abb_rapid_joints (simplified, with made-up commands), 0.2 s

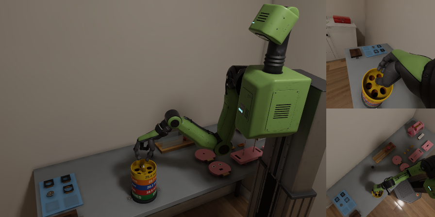R joints 2 3 127 -87 37, 487 -160 213, 18 31 -93, 88 -48 1, 21, tips 15 29 124, 23 65 125, 7 65 125, -10 40 66. Torso joints 808. Base. Camera 577 782 904, -17 -89 -43, -98 17 2
MoveAbsJ [2.4,3.4,126.5,-86.6,37.0], v10, fine, tool0;
g_MoveTo 21.5;
Set_thumb [14.9,28.7,124.1];
Set_index [23.4,65.1,125.2];
Set_middle [6.6,65.2,124.9];
Set_ring [-10.3,40.4,65.9];
Set_torso [807.9];
Set_base [0.0,0.0,0.0];

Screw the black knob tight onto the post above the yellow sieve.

MoveAbsJ [1.7,3.5,125.7,-85.2,37.0], v150, fine, tool0;
g_MoveTo 21.2;
Set_thumb [14.8,28.8,124.1];
Set_middle [6.6,64.6,125.3];
Set_ring [-10.3,40.3,65.4];
Set_torso [833.4];
Set_base [0.2,0.0,0.0];
